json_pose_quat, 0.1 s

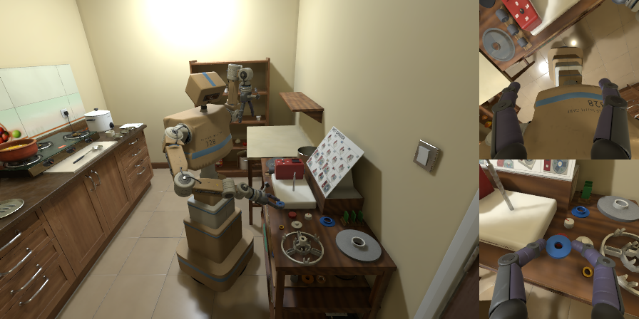R 575 -119 104, 62 61 -49, 70 -71 0, 40, tips 0 -29 146, 0 27 147. L 272 79 480, 0 0 -100, 0 -100 0, 126, tips 0 75 146, 0 -74 147. Base. Camera 921 -1032 822, -49 76 -43, 85 52 -4
{"right": {"position": [0.575, -0.119, 0.104], "rotation": [0.192, -0.798, -0.328, -0.468], "gripper": 0.040, "thumb": [0.000, -0.029, 0.146], "index": [0.000, 0.027, 0.147]}, "left": {"position": [0.272, 0.079, 0.480], "rotation": [0.001, -1.000, 0.000, 0.001], "gripper": 0.126, "thumb": [0.000, 0.075, 0.146], "index": [0.000, -0.074, 0.147]}, "base": [0.000, 0.000, 0.000]}

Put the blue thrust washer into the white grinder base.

{"right": {"position": [0.576, -0.118, 0.112], "rotation": [0.193, -0.798, -0.328, -0.468], "gripper": 0.024, "thumb": [0.000, -0.025, 0.145], "index": [0.000, 0.021, 0.146]}}
